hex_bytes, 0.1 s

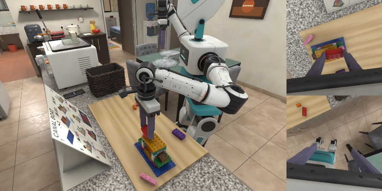R 121 268 1115, 0 100 0, -2 0 100, 128. L 2 461 476, 0 100 0, -39 0 92, 62. Base. Camera 601, -2 52 85, 100 3 0

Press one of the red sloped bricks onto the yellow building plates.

8008008008008008000008057418087FB80E770963800800800
